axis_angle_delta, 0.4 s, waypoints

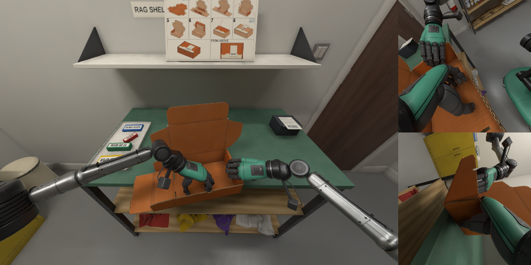R 455 -147 843, 56 29 -78, -18 96 22, 5, tips 16 46 125, 21 65 124, 4 68 124, -13 71 122, -28 74 109. L 381 6 840, -13 -2 -99, -9 100 -1, 56, tips 15 -11 124, 21 -82 126, 4 -82 125, -13 -82 121, -27 -84 109. Base. Head 0 33. Camera 137 1 1321, 77 0 -63, 0 -100 0

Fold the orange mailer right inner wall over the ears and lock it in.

right position: -1.7 -0.4 -0.4; rotation: 0.44 0.02 -0.90 1.2; gripper: 0.0; thumb: 0.6 3.1 -1.5; index: 0.0 -0.7 -0.2; middle: 0.0 -0.3 -0.1; ring: 0.0 -0.7 -0.2; little: -0.1 -0.5 0.0
left position: -0.3 -0.1 -0.2; rotation: 0.60 -0.51 -0.61 0.9; gripper: 5.5; thumb: 0.0 0.0 0.0; index: 0.0 0.0 0.0; middle: 0.0 0.0 0.0; ring: 0.0 0.0 0.0; little: 0.0 0.0 0.0
base: 0.0 0.0 0.0
